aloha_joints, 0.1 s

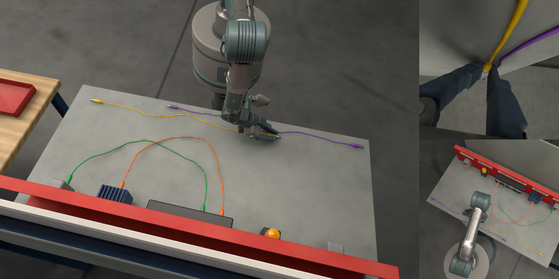R joints 7 70 123 -78 -55 -3, 410 153 879, 13 79 -60, -94 29 19, 13. Torso joints 376. Base. Camera 1013 -210 1917, -50 7 -86, 10 100 2
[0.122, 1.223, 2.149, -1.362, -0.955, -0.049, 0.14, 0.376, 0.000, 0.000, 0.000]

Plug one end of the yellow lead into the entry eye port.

[0.104, 1.168, 2.193, -1.287, -0.967, -0.045, 0.00, 0.376, 0.000, 0.000, 0.000]
